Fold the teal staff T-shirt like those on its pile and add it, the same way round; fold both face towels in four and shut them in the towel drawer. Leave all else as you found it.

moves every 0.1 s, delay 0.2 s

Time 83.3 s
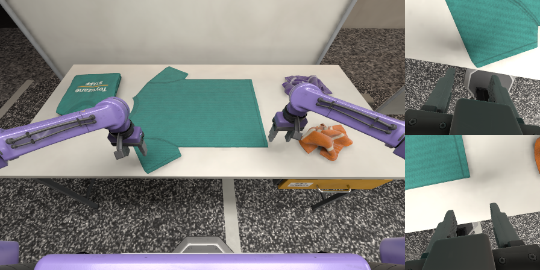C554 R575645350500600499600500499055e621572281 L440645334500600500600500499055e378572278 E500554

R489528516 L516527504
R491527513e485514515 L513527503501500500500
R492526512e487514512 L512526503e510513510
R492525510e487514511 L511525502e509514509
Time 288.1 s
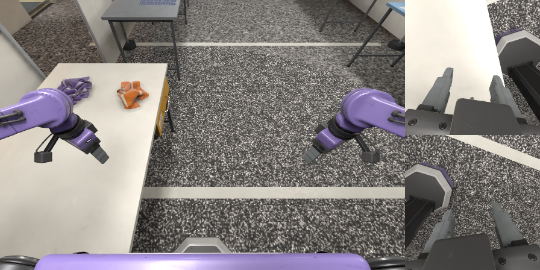C554 R591625320500600500588500548060e632555246 L416625320500600500588500452060e371552249 E500554

B561500500
B564500499
B568500499
B570500499
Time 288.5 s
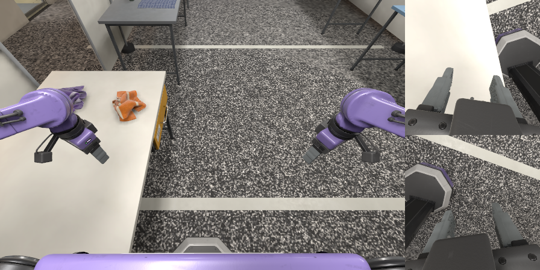C554 R591625320500600500588500548060e632555246 L416625320500600500588500452060e371552249 E500554

B573500500
B575500500
B577500500
B577500500
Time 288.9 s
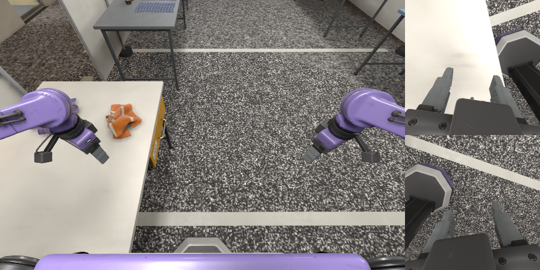C554 R591625320500600500588500548060e632555245 L416625320500600500588500452060e370552248 E500554

B578500499
B579500499
B580500499
B580500500
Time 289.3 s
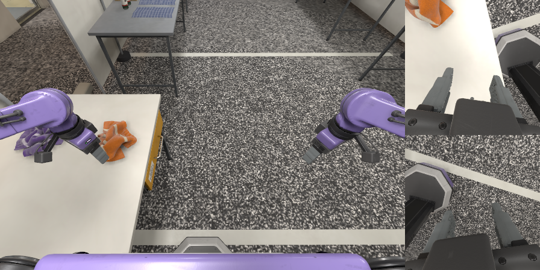C554 R591625320500600500588500548060e632555245 L416625320500600500588500452060e371552247 E500554

B579500500
B578500500
B577500499
B576500499
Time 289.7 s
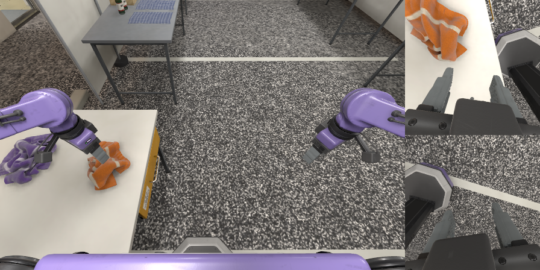C554 R591625320500600500588500548060e632555244 L416625320500600500588500452060e371552247 E500554

B574500500
B571500500
B568500500
B566500499
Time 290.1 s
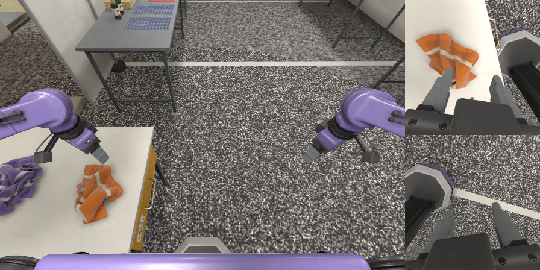C554 R591625320500600500588500548060e632555245 L416625320500600500588500452060e371552248 E500554

B563500500
B559500500
B555500500
B552500499
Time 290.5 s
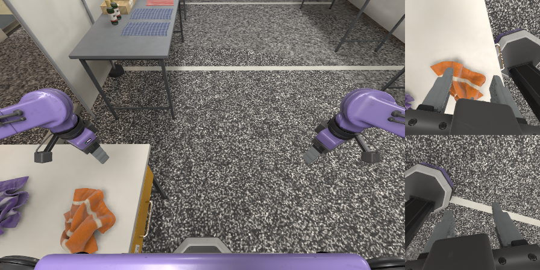C554 R591625320500600500588500548060e632555245 L416625320500600500588500452060e371552248 E500554

B547500499
B543500500
B538500500
B534500500
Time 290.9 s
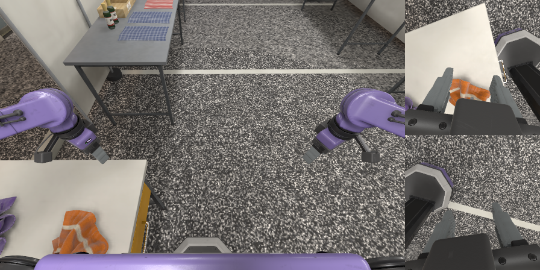C554 R591625320500600500588500548060e632555246 L416625320500600500588500452060e371552249 E500554

B528500500
B523500500
B518500500
B513500500
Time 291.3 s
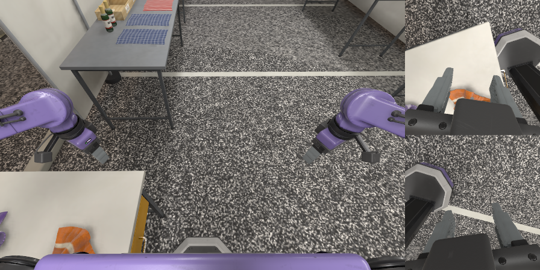C554 R591625320500600500588500548060e632555247 L416625320500600500588500452060e371552250 E500554

B507500500
B502500501
B500500505
B500500512
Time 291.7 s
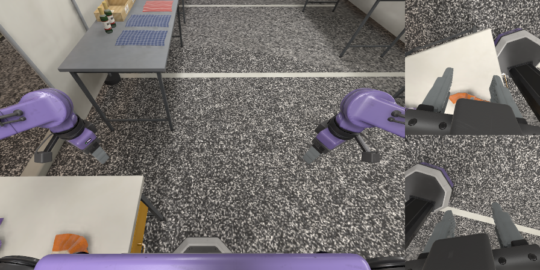C554 R591625320500600500588500548060e632555248 L416625320500600500588500452060e371552251 E500554

B500500520
R499500501 B500500528
B500500535
L499500499 B500500542
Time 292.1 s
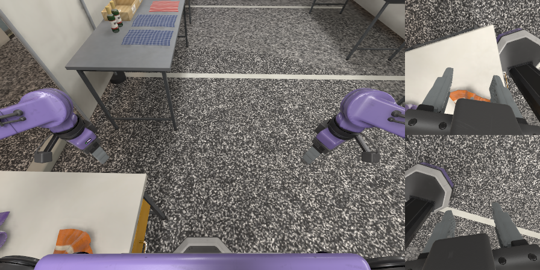C554 R591625320500600500588500548060e632555247 L416625320500600500588500452060e371552253 E500554

R499500500 B500500548
B500500554
R499500501 B500500559
L499500500 B500500565
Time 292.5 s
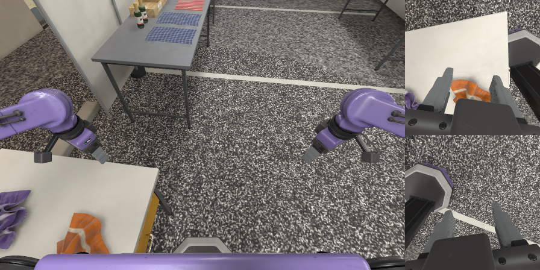C554 R590625320500600500588500548060e632555249 L416625320500600500588500452060e370552251 E500554

B500500570
B500500575
B500500578
B500500582
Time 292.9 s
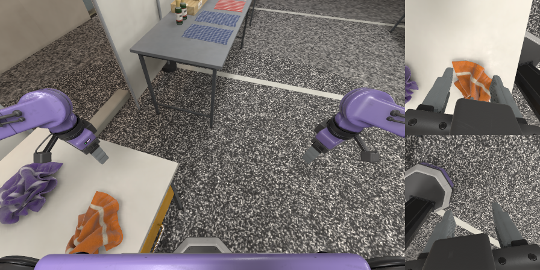C554 R590625320500600500588500548060e632554245 L415625320500600500588500452060e371553254 E500554

B500500585
B500500587
R499500500 B500500588
B500500589
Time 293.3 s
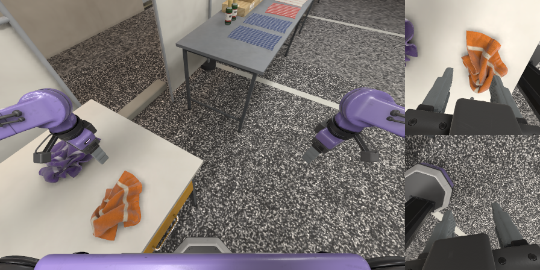C554 R590625320500600500588500548060e633554245 L415625320500600500588500452060e371553255 E500554

B500500590
B500500590
B500500589
B500500587
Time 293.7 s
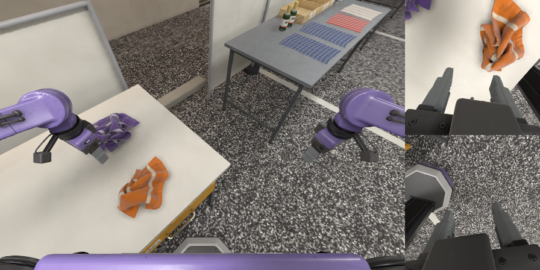C554 R590625320500600500588500548060e632554249 L415625320500600500588500452060e370553251 E500554

B500500585
B500500582
B500500578
B500500574
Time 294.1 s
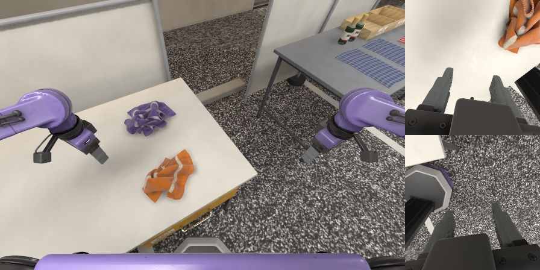C554 R590625320500600500588500548060e632554249 L415625320500600500588500452060e370553251 E500554

B500500570
B500500565
B500500559
R501500500 B500500553
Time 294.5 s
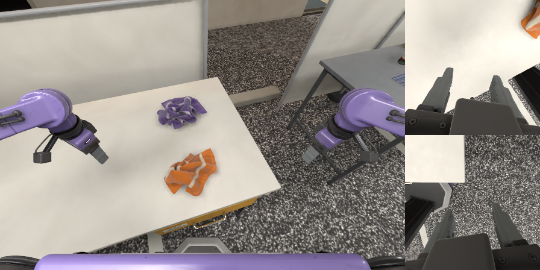C554 R590625320500600500588500548060e632554246 L415625320500600500588500452060e371553254 E500554

B500500547
R501500499 L501500500 B500500541
B500500534
B500500527
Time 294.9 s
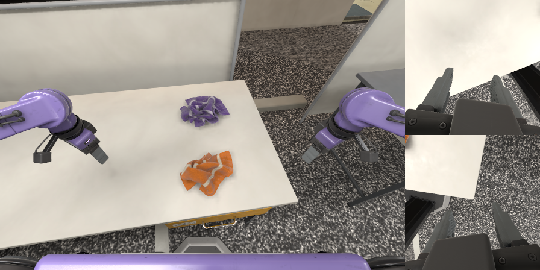C554 R590625320500600500588500548060e632554249 L416625320500600500588500452060e370553251 E500554

B500500519
R501500500 B500500512
R502500499 L501500501
hold
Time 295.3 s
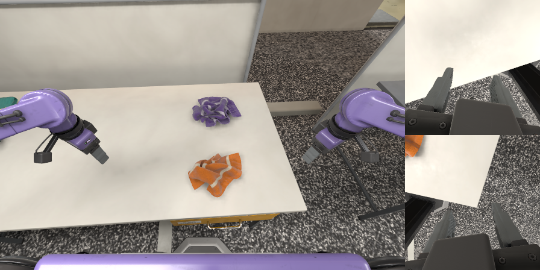C554 R590625320500600500588500548060e632555248 L416625320500600500588500452060e371552252 E500554

hold
R500500500
hold
hold
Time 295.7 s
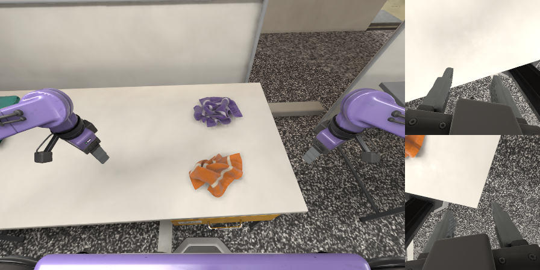C554 R591625320500600500588500548060e632555248 L416625320500600500588500452060e370552252 E500554

hold
hold
R494504506500492500497 L516505496500501500497
R486508512500485500500 L531510493500502500500
R480512517500478500500 L544515490
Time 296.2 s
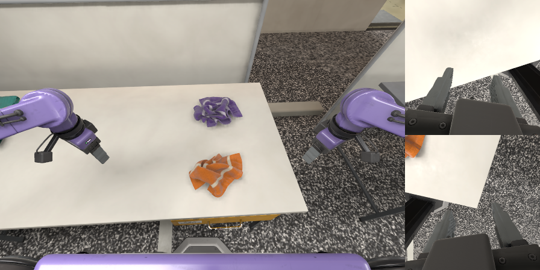C554 R591625320500600500588500548060e632555249 L416625320500600500588500452060e371552252 E500554

R477514520500475500500 L549517489500503500500e518478531
R476514520500474500500 L550517489e520480533
R476514519501474501496 L550517488500503499497e522483535
R476514518501474501500 L548516488500503499500e525484536
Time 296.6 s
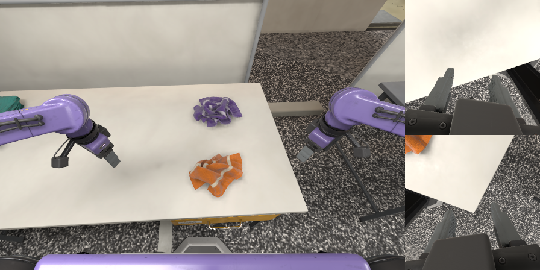C554 R586628324501600500577500563057e629550256 L426629318500600500587500450057e375546258 E500554

R476514518501474501500 L547516488500503499500e527485537
R477514518500474500500 L546517489500503499500e530488537
R478514518500474500497 L546517490500503499497e532490537
R478515516500474501500 L544517490500503499500e533493536
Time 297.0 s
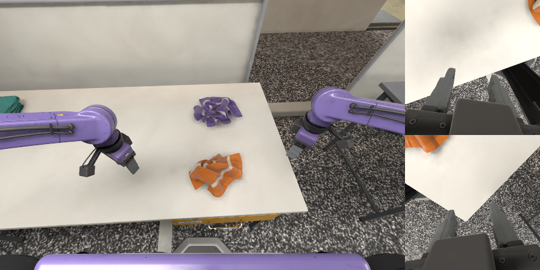C554 R579632330500600500557500582053e624547267 L441634315500600500585500448054e382540269 E500554

R478515515501474501500 L543516491500503499500e534495535
R479515514501474501500 L542516491e535497534
R479514514501474500496 L540516492500503499497e536500532
R480514513500474500500 L539515493e536501529
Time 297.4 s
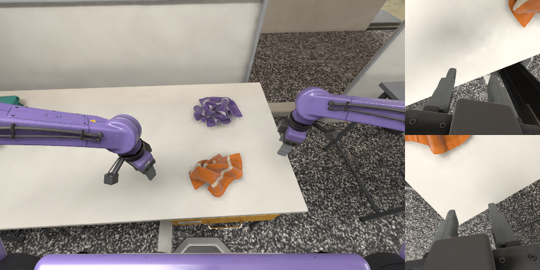C554 R571638336500600500529500596050e618547277 L456640311500600500583500445051e395537283 E500554

R480515513500474500500 L537515495500503500500e535504527
R481515511500474500500 L535515495500503500500
R481515511500474501500 L534515496500503500497
R481515510500474501500 L533515497500503499500
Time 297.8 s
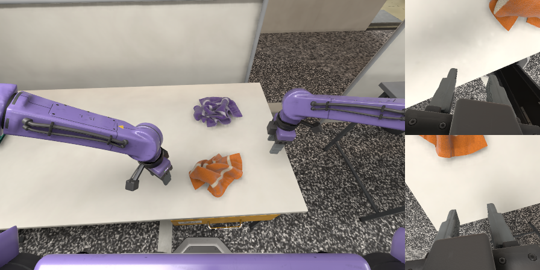C554 R566642339500600500505500600046e614549283 L467644309500600500582500443048e404537290 E500554

R481515509500474501496 L531515497500503499500
R481515509501474500500 L530515499
R481515509501474500500 L528516499500502499500e528512516
R481515509501473500500e488515515 L528515499e527513515
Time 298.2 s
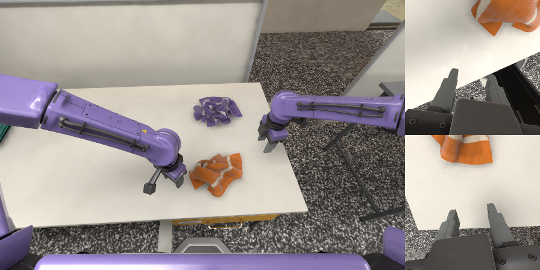C554 R559647343500600499474501596042e609552290 L478649308499600500580500440045e417539299 E500554

R481516509500473500500 L527515500501502500497e526514514
R481516508500473500500 L526515500501502500500e526513512
R482516508500474500497 L525515500500502500497
R482516508500474500500 L524514500
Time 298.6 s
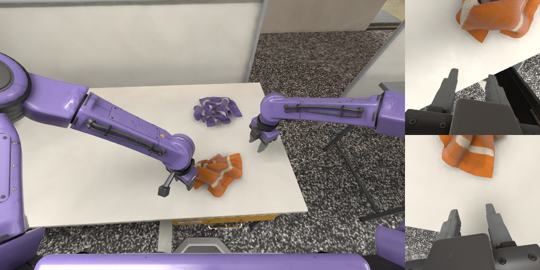C554 R553652346500600500447500585042e605557295 L487654308500600500579500438042e426544303 E500554

R482516507500474501500 L524514500500502499500
R483516507501473500500 L523514500
R484516505501473501500 L523514500
R486516505501473500500 L522514500500502500500
